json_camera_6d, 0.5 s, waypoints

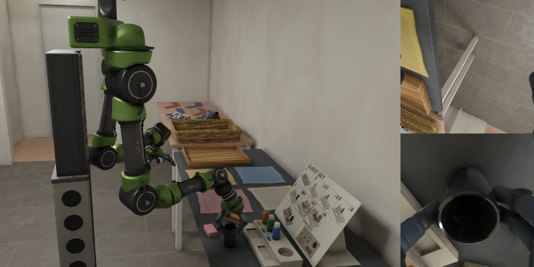R 125 394 1399, -2 96 28, -98 -8 19, 48, tips 0 -33 145, 12 32 146, -12 33 147. L -212 181 1821, 20 73 65, -93 35 -11, 126, tips 0 75 145, 12 -74 147, -12 -74 147. Base. Camera 1632, 3 -96 -28
{"right": {"position": [0.125, 0.394, 1.399], "rotation": [-0.200, 0.266, -0.943, -0.980, -0.079, 0.185], "gripper": 0.048, "thumb": [0.000, -0.033, 0.145], "index": [0.012, 0.032, 0.146], "middle": [-0.012, 0.033, 0.147]}, "left": {"position": [-0.212, 0.181, 1.821], "rotation": [0.313, 0.584, -0.749, -0.929, 0.353, -0.113], "gripper": 0.126, "thumb": [0.000, 0.075, 0.145], "index": [0.012, -0.074, 0.147], "middle": [-0.012, -0.074, 0.147]}, "base": [0.000, 0.000, 0.000]}

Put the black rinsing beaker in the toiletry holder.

{"right": {"position": [0.127, 0.352, 1.387], "rotation": [-0.200, 0.266, -0.943, -0.980, -0.078, 0.185], "gripper": 0.034, "thumb": [0.000, -0.020, 0.143], "index": [0.012, 0.022, 0.144], "middle": [-0.012, 0.022, 0.145]}, "left": {"position": [-0.212, 0.182, 1.821], "rotation": [0.313, 0.585, -0.748, -0.929, 0.353, -0.113], "gripper": 0.126, "thumb": [0.000, 0.075, 0.145], "index": [0.012, -0.074, 0.147], "middle": [-0.012, -0.074, 0.147]}, "base": [0.000, 0.000, 0.000]}
